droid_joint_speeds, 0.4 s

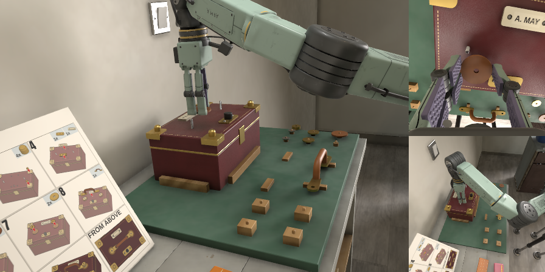R joints -54 106 74 77 76 109 141, 768 125 1000, -1 -1 -100, 18 -98 1, 43. Torso joints 592. Camera 333 851 1223, 48 -81 -34, -87 -48 -8

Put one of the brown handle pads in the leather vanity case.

[0.05, -0.02, 0.05, -0.17, 0.06, -0.01, 0.12, 0.72, 0.000]
